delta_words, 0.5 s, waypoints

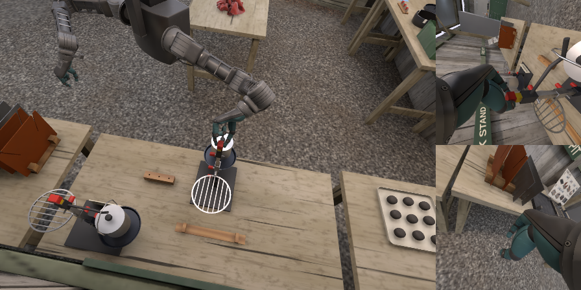R -748 897 948, 0 99 16, -61 12 -78, 19, tips 15 23 124, 15 70 126, 6 43 74, -10 40 66. L 53 677 439, -14 72 -68, 98 2 -18, 7, tips 15 -30 124, 16 -60 125, 7 -45 62, -10 -43 56. Base. Camera 1063, 6 84 54, 100 -7 0

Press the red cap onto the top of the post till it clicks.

R right 0 close 1t500500500i500500500m500500500r500500500 L down 10 tipaway 0 close 7t506463483i508534482m500500501r500500500 B500500500
